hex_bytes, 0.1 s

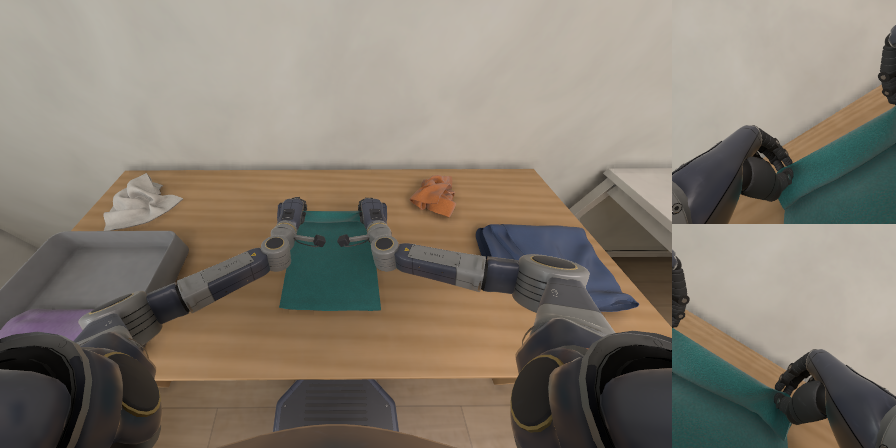R 89 572 498, -10 79 61, 2 -61 79, 1, tips 16 42 123, 22 58 126, 4 58 126, -13 51 121, -27 54 109. L -111 571 498, 10 79 60, 1 61 -80, 1, tips 16 -43 122, 21 -59 125, 4 -60 125, -13 -55 122, -27 -56 110. Base. Head 0 52. Camera 1427, 0 79 62, 100 0 0

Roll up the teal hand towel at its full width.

8027AE7E57DA7F57FBFFF80480E7FA8008008008008008008008008008008008008048567DF8188017FCFFF800800800800800800800800800800800800800800800800800800800800
